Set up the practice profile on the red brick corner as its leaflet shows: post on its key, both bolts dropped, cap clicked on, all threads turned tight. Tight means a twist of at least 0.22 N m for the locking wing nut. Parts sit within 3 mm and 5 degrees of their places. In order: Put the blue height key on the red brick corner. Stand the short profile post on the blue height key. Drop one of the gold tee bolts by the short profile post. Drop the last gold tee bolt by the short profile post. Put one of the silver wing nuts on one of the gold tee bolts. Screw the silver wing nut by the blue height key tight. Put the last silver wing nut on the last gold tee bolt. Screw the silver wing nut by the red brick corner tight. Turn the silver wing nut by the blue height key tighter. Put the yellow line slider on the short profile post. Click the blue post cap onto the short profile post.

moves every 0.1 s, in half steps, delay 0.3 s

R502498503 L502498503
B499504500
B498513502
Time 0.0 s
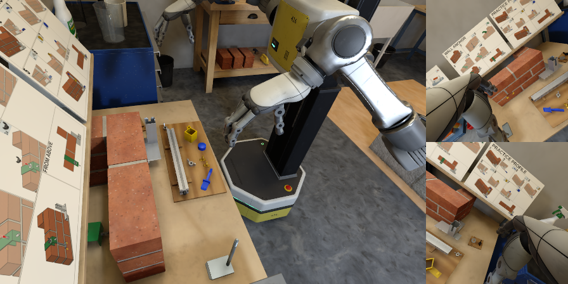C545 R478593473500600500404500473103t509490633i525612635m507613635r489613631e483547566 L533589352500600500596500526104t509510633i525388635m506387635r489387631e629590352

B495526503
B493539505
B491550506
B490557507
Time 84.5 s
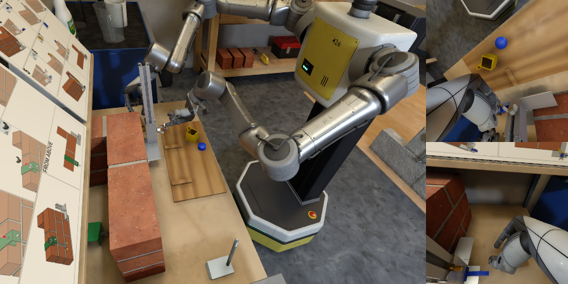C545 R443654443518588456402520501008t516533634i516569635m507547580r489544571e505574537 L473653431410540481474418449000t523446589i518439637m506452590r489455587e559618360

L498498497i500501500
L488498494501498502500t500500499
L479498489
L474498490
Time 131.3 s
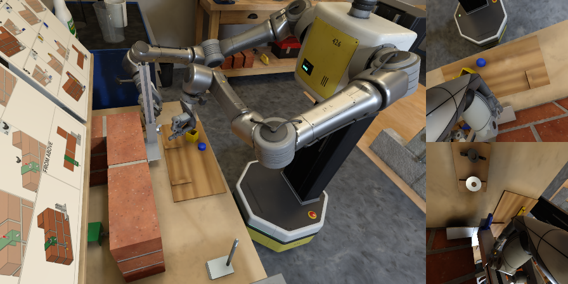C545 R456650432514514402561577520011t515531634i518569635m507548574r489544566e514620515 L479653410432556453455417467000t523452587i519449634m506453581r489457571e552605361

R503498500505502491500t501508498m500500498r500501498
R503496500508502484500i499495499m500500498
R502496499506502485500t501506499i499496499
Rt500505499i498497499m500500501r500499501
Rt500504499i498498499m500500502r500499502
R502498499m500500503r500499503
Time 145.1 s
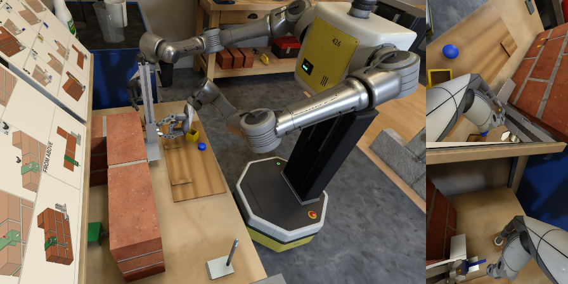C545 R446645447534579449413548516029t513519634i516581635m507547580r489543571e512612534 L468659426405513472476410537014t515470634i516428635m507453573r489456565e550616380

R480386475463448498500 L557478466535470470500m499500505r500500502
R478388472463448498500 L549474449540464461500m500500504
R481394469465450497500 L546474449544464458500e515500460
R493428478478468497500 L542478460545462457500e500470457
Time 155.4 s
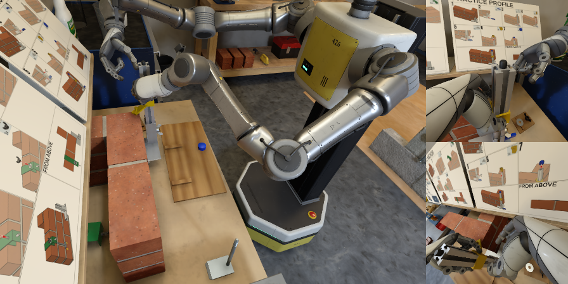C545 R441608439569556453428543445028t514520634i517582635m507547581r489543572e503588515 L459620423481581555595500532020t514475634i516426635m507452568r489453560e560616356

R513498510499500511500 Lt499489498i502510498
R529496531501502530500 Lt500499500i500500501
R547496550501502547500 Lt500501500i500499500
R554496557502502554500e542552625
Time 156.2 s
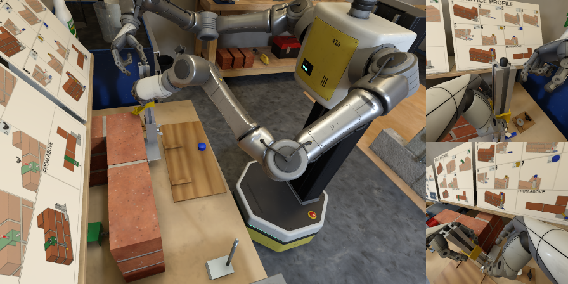C545 R448608449546575453417517447028t514520634i517582635m507547581r489543572e510600542 L459620423481581555595500533023t514477634i516424635m507452568r489453560e560616356

L504490492t499505500
L510466480i500496500m500500507r500501506
L521454468498502501500m500500506r500501506e504472469
L535468467493504501500m500500505r500501505
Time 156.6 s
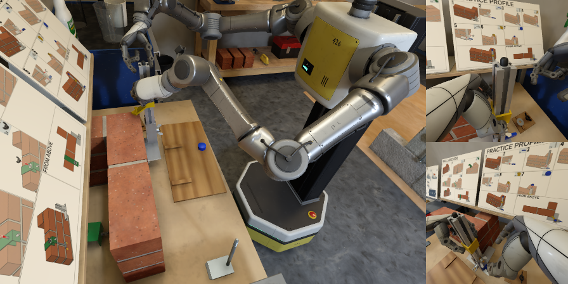C545 R450609450540579453416511447028t514520634i517582635m507547581r489543572e511602544 L459621422481581555595500533031t513482634i516417635m507453572r489455563e560616355

L552502479485508497500
L570548501478510494500
L579582517472512494500r500500501
L584598526469514493500
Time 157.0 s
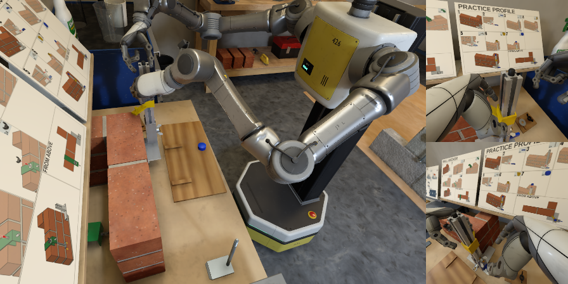C545 R450608451540578453416511447028t514520634i517582635m507547581r489543572e512601544 L463614417482583553595502531033t513484634i516415635m507453579r489456570e563612349

L585600525467516493500
L587600526467516493500m500500501e520528497
L585598525468514492500
L585600525468514492500
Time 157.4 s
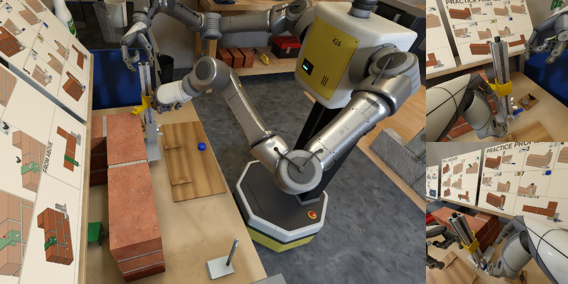C545 R450609451540578453416511447028t514520634i517582635m507547581r489543572e511601544 L479631420489592537597503522033t513484634i516415635m507453580r489456571e569619347

L584600526469514493500
L584600526468514495500
L573584522472512494500e509526518
L544548514
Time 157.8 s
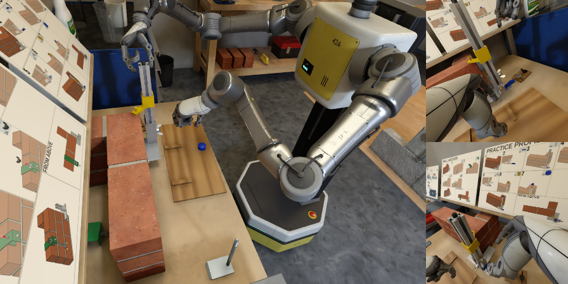C545 R450609451540578453416511447028t514520634i517582635m507547581r489543572e511602544 L496652424496599515599502512033t513484634i516415635m507453580r489456571e573626348

L515514503495502497500
hold
hold
hold
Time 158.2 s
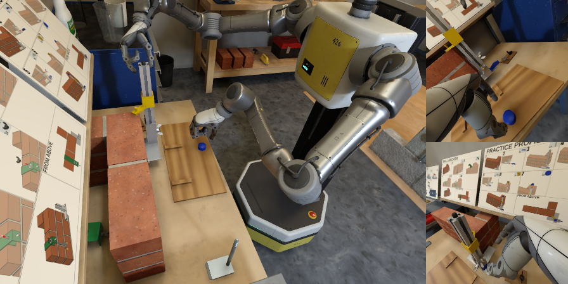C545 R450608451540578453416511447028t514520634i517582635m507547581r489543572e511601544 L508666428499600501600501506033t513484634i516415635m507453580r489456571e574630350

hold
L502496499
hold
hold
hold
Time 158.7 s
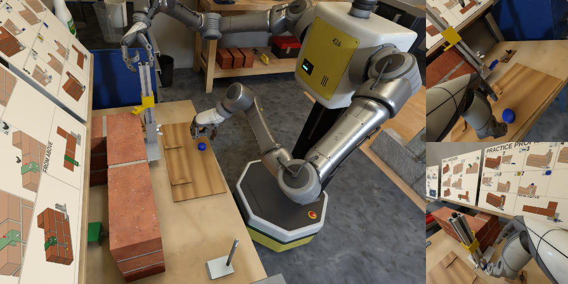C545 R450609451540578453416511447028t514520634i517582635m507547581r489543572e511602544 L508666427500600500600500505033t513484634i516415635m507453580r489456571e574630350

L503528500t500498500i500503500
L502558499500502503500i500502500
L502566499t500491499i501509499m500500498r500500498
L502550499t500499500i500502500m499500500r500501500e514516502
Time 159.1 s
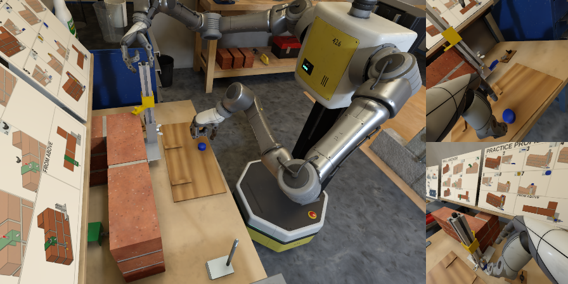C545 R450608451540578453416511447028t514520634i517582635m507547581r489543572e511602544 L508667427500600500600500505033t513483634i516416635m507453580r489456571e575631351

L503528500t500497500i500504500
Lt500502501i500497501m500500501r500500501
Lt500501500
hold
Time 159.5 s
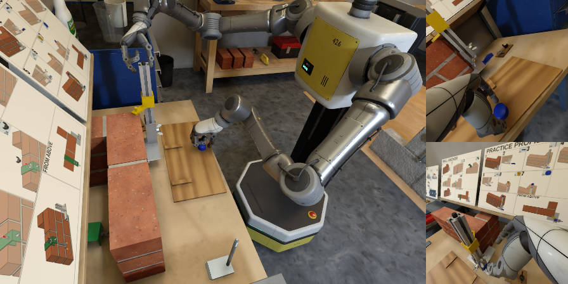C545 R450609451540578453416511447028t514520634i517582635m507547581r489543572e511602544 L508678427499600500600501505026t514479634i516421635m506453580r489457571e578635351

Lt501497500i500502500
Lt501495500i500505500
Lt501495500i500506500
Lt501496500i500505500
Lt501496500i500506500
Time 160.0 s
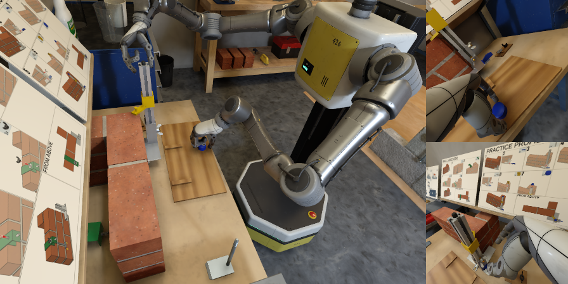C545 R450609451540578453416511447028t514520634i517582635m507547581r489543572e511602544 L508678428499600500600501505025t514478634i517420636m507453580r489456571e578635351

Lt501496500i500506500
Lt500501500i500502500
Lt501489497i501512496m500500499r500500499
Lt502476493i503524492m500500496r500500497
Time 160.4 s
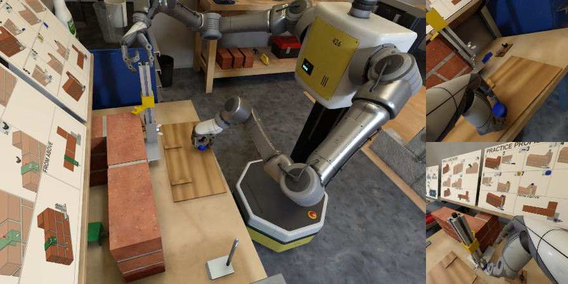C545 R450609451540578453416511447028t514520634i517582635m507547581r489543572e511602544 L508678428499600500600501505018t515473634i517426636m507453580r489456571e578635351

Lt504467488i505530488r500500497
L502494499t503468488m500500497r500500497
L502470499t503469489i502530488m500500497r500500497
L497440500500504500500t503470490i496531487m500500497r500500497
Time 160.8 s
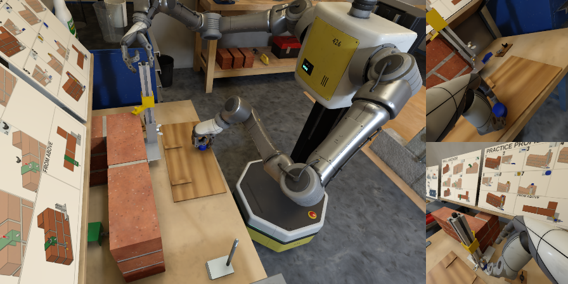C545 R450609451540578453416511447028t514520634i517582635m507547581r489543572e511602544 L508678428499600500600501505015t515472634i516429635m507453579r489456570e578635351

L482406499500518500500t504470489m500500497r500500497
L463384498500534500500t504469489m500500497r500499497e451414470
L450372498500544500500
L446368499502550499500m500500497r500499497
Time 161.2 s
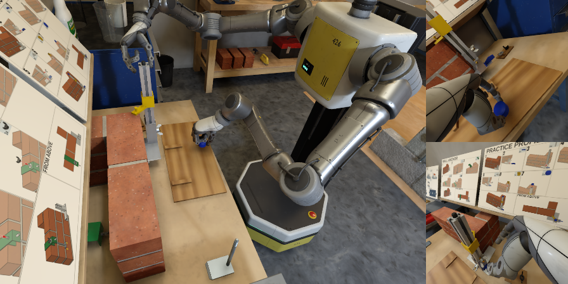C545 R450609451540578453416511447028t514520634i517582635m507547581r489543572e511602544 L507671428499600500600501502014t515471634i524429636m507453574r489456565e575630350

L445366498502552499500
L445366498502552499500m500499497r500499498
L445366498500552500500
L445366498500552500500
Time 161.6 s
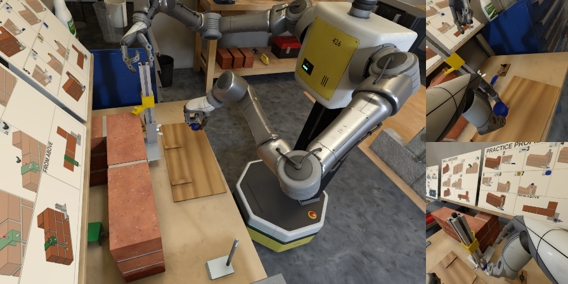C545 R450609450540578453416511447028t514520634i517582635m507547581r489543572e511602544 L497645427500600500596500471014t515471634i522429636m507452570r489455562e565608343

L445366498503550500500t507469489r500499500
L445364498503550500500t507469489
L445366498503550500500t508469489
L443368499500550500500t508469489
